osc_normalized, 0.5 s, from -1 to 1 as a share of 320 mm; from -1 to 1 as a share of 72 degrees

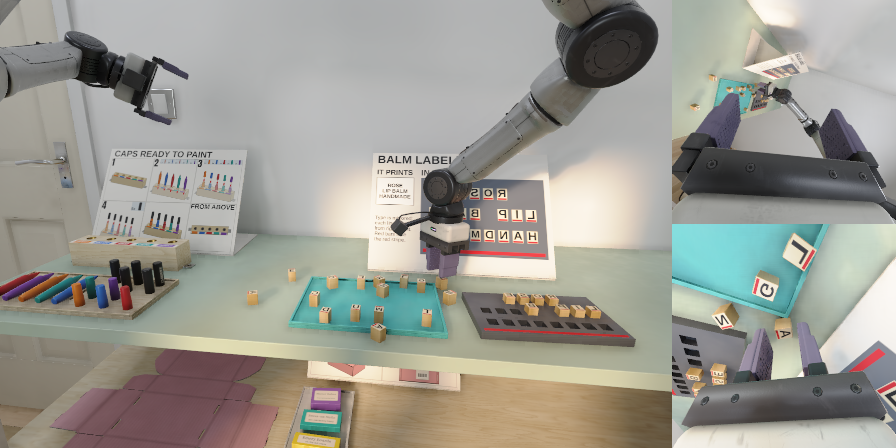R 339 -245 848, 0 0 -100, 70 71 0, 32. L 224 327 1194, 62 -66 -42, 27 -32 91, 94. Base. Camera -434 -331 1151, 89 38 -27, 39 -92 0

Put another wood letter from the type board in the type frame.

[0.000, -0.001, -0.065, 0.000, 0.000, 0.000, 0.81, 0.000, 0.000, 0.000, 0.000, 0.000, 0.000, -1.00, 0.000, 0.000, 0.000]
